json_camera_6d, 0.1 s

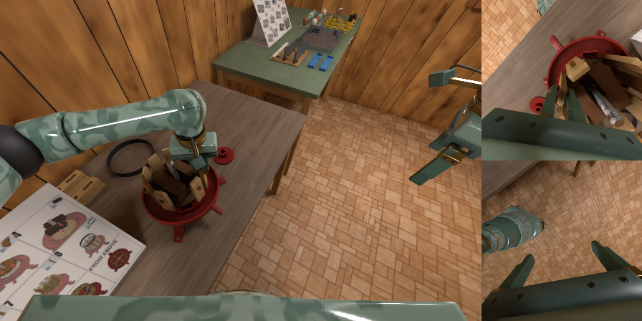R 376 -1 386, -1 60 80, 72 -55 42, 110. L -114 22 558, 1 60 80, -99 8 -5, 20. Base. Camera 630, 0 -61 -80
{"right": {"position": [0.376, -0.001, 0.386], "rotation": [-0.694, -0.580, 0.426, 0.720, -0.554, 0.418], "gripper": 0.110}, "left": {"position": [-0.114, 0.022, 0.558], "rotation": [0.100, 0.795, -0.599, -0.995, 0.084, -0.054], "gripper": 0.020}, "base": [0.000, 0.000, 0.000]}

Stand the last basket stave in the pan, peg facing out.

{"right": {"position": [0.376, 0.000, 0.386], "rotation": [-0.694, -0.580, 0.426, 0.720, -0.554, 0.418], "gripper": 0.110}, "left": {"position": [-0.114, 0.014, 0.546], "rotation": [0.099, 0.795, -0.598, -0.995, 0.083, -0.055], "gripper": 0.020}, "base": [0.000, 0.000, 0.000]}
